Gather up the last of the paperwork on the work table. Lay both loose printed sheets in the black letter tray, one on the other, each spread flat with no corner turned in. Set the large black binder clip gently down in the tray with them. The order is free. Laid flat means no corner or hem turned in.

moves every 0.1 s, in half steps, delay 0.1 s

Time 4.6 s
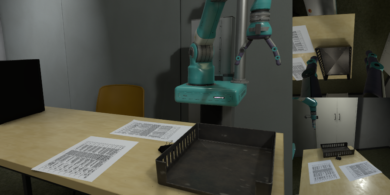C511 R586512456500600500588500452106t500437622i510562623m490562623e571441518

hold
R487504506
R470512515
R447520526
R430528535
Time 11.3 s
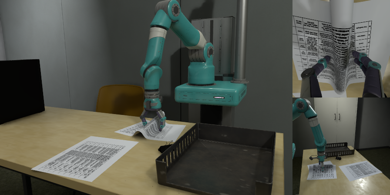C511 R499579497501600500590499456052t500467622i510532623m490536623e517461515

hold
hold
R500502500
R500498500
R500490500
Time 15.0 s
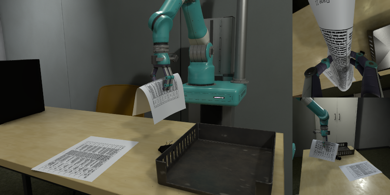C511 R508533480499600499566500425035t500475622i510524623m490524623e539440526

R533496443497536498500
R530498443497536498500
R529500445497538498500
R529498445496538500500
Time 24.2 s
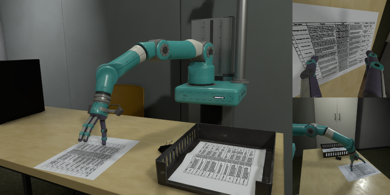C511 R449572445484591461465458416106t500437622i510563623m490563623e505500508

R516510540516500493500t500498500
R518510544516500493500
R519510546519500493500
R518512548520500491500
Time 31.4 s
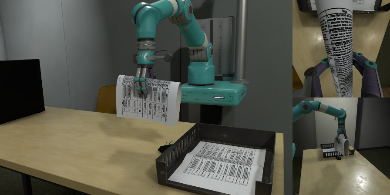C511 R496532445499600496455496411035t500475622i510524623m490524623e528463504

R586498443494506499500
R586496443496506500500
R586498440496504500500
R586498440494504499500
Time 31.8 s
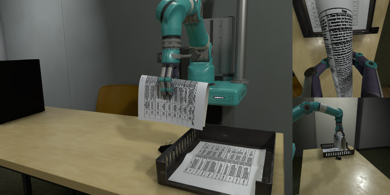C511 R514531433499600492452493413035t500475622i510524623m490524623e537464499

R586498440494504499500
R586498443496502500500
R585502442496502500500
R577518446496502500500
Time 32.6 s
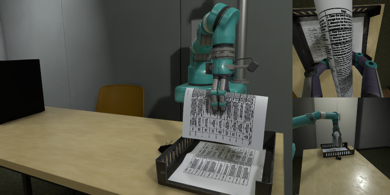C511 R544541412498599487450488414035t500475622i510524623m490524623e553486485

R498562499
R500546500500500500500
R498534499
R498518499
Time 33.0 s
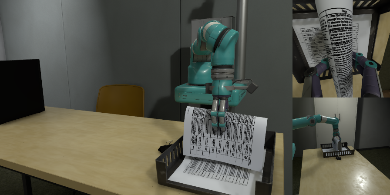C511 R544553412499599488450489414035t500475622i510524623m490524623e553491484

hold
hold
hold
Rt500496500i500505500m500504500
Rt500487500i500513500m500513500
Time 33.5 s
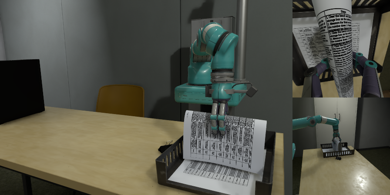C511 R544554412499599488450489414035t500475622i510524623m490524623e553492484

Rt500479500i500521500m500521500
Rt500476500i500526500m500526500
Rt500472500i500528500m500528500
Rt500482501i500518500m500518500
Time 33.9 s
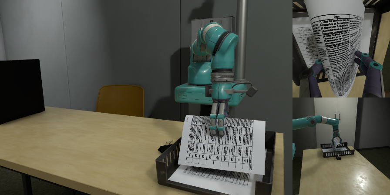C511 R544554412499599488450489414071t500457622i510542624m490542624e553492484

Rt500490500i500512499m500511499
Rt500496499m500504499
hold
hold
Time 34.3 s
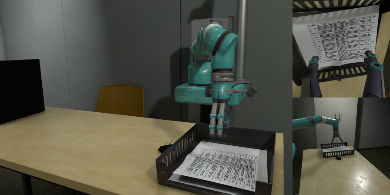C511 R544554412499599488450489414106t500439623i510562623m490561624e553492484

hold
Rt500499500
hold
R492500505500502500500t500507500i500493500m500493500
R475500518499508497500t500512500i500488500m500488500
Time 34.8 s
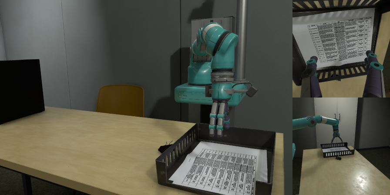C511 R544554412499599488450489414106t500436622i510563623m490562623e553492484

R456498534499514495500t500511500m500489500
R435496549496524491500t500510499i500490499m500490499
R423496561496534488500t500508500i500496500m500496500
R416496566495540485500i500496500m500496500
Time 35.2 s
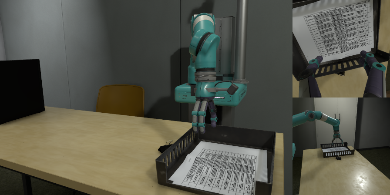C511 R533554420502599486438490422084t500450622i510549623m490548623e547480488

R417498564497538486500t500500501i500499500
R425498557497532489500t500503501i500492500m500491500
R440498548498524492500t500500499i500497500m500498500
R455498536499514495500t500502500i500498500m500498500
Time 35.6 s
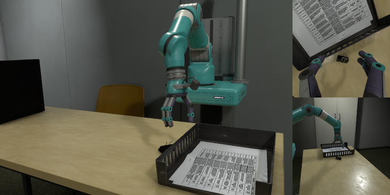C511 R517553433507598481419495441076t500454623i510544623m490543623e537469496

R469498523500506496500t500512499i500491500m500491500
R483500513501502498500t500499500i500499500m500500499
Rt500499500i500502500m500502500
R499500502
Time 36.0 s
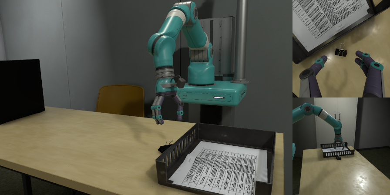C511 R511553437509598481416497445067t500458623i510540624m490539623e532466500

Rt500498499
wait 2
R498518503500502500500
R496538507500504500500
R494554510500506500500
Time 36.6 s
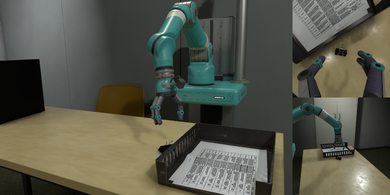C511 R511555438508598481416496446075t500455622i510544623m490543623e532467500

R494560510500508500500
R495562509
R497558505
R499552502
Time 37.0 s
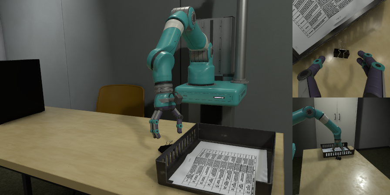C511 R510565439508598481414497449075t500455622i510544623m490543623e530472497

R498544499
R499532497
R501522498
R500512500
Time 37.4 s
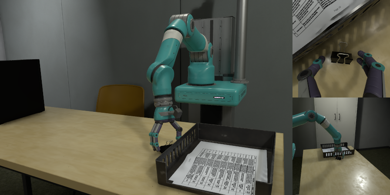C511 R509576439508598481414497450075t500455622i510544623m490543623e529479495

R500504500500502500500
R500500500
hold
Rt500506501i500497500m500497500
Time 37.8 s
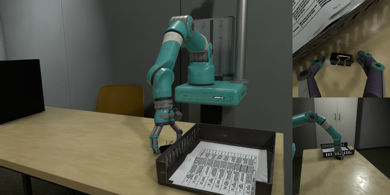C511 R509578439507598481413497450075t500455622i510544623m490543623e528480495

Rt500514501i500489500m500489500
Rt500513500
Ri500489500m500489500
Ri500488500m500488500
Rt500502500i500488500m500488500
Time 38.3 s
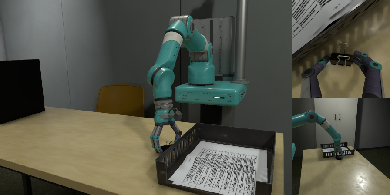C511 R509578439507598481413497450052t500467622i510534623m490534623e528480495

Rt500509500i500488500m500488500
Rt500512500i500494499m500494499
Rt500500499i500499499m500498499
Rt500502499i500498499m500494498
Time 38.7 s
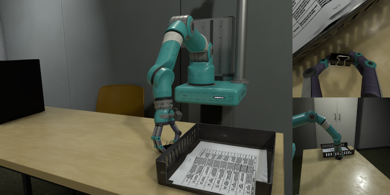C511 R509578439507598481413497450038t500472623i510522623m490525624e529480495

Rt500506498i500495499m500488497
Rt500511497i500492498m500488497
Rt500511498
Rt500511498i500495499m500487497
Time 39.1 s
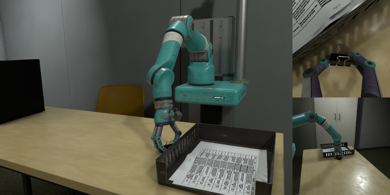C511 R509578439507598481413497450035t500472622i510518622m490525623e528480495

Rm500486497
Ri500498500
Rm500485497
hold
R500494500
R500486500
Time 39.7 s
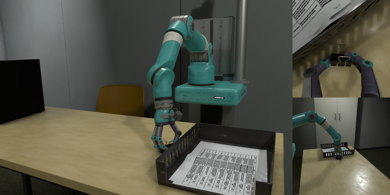C511 R509578439507598481413497450031t500474621i510513621m490526624e529480495

R500474500
R500464500
R500454500
R500450500
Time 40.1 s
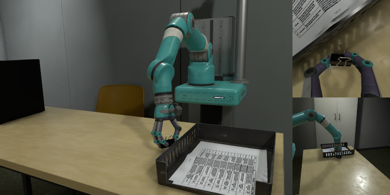C511 R509573439507598481413497450030t500475621i510513621m490526624e529476496

R500456500
R500466500
R500482500
hold
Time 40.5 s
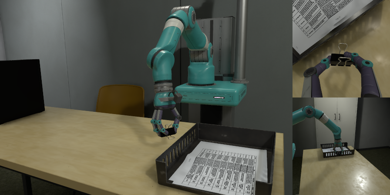C511 R509564439507598480413497450030t500475621i510513621m490526624e530470498

hold
R506478494
R518460485
R541460467
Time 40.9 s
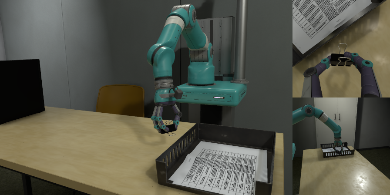C511 R510560438507598481413497450030t500475621i510513621m490526624e531469499

R564474448
R581488437
R586496433
R587500431
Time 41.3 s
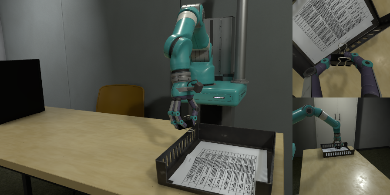C511 R525555427507598481413497450030t500475621i510513621m490526624e538470495

R586506433
R577526439t500507499m500484496
R563548450
R538564469
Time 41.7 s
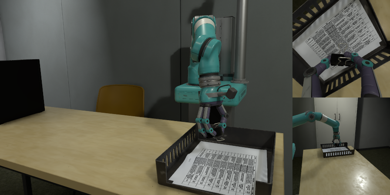C511 R542559414507598481413497450030t500474622i510513621m490525624e548481487

R516568486
R505558496
R501544498
R498528499
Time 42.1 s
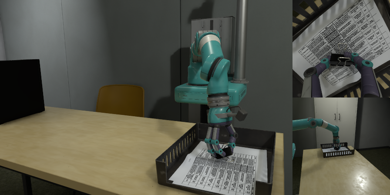C511 R546572411507598481413497450031t500474622i510513621m490525624e551495484

R498518499
R500514500
R500510500
R500506500
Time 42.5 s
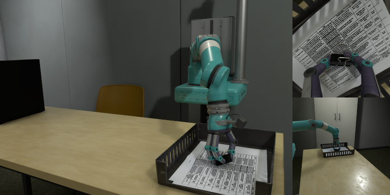C511 R546576411507598481413497450031t500474622i510513621m490525624e550499483

hold
hold
hold
Rt500504499m500492498
Rt500499500m500499500
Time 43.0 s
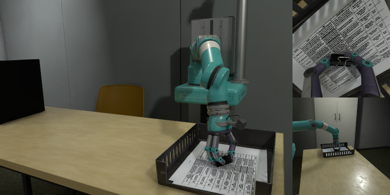C511 R546577411507598481413497450031t500474622i510513621m490525624e550499483

Rt500498500i500502500m500502500
Rt500497500i500503500m500503500
Rt500497500i500505500m500504500
Rt500492500i500513501m500508499
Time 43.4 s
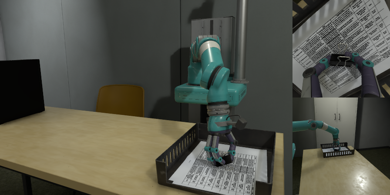C511 R546577411507598481413497450035t500471622i510514621m490527624e550499483

Rt500485500i500524502m500515499
Rt500478500i500530502m500521499
Rt500474500i500533501m500524500
Rt500480501i500528500m500523500
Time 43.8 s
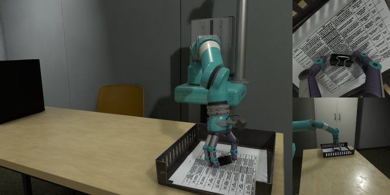C511 R546577411507598481413497450073t500454622i510539624m490544624e550499483

hold
Ri500509499
Rt500497499
Rt500498499
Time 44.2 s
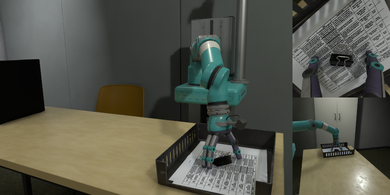C511 R546577411507598481413497450106t500438623i510562623m490563623e550499483

R499492502
R499480502
R498462503
R499446506
